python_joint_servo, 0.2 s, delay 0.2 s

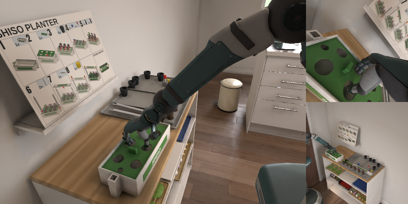R joints -72 36 104 3 -9, 235 574 930, 10 -2 -100, 18 98 -1, 49, tips 15 15 124, 21 78 125, 4 79 126. Torso joints 649. Base. Camera -294 375 1438, 84 21 -51, 22 -97 -4
arm.servo_j([-1.259, 0.626, 1.811, 0.058, -0.164])
arm.gripper.move(0.049)
arm.move_thumb(0.015, 0.015, 0.124)
arm.move_index(0.021, 0.078, 0.125)
arm.move_middle(0.004, 0.079, 0.126)
torso.move(0.649)
base.move(0.000, 0.000, 0.000)

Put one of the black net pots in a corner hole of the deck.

arm.servo_j([-1.259, 0.611, 1.810, 0.074, -0.164])
arm.gripper.move(0.050)
arm.move_thumb(0.015, 0.014, 0.124)
arm.move_index(0.021, 0.079, 0.125)
arm.move_middle(0.004, 0.080, 0.126)
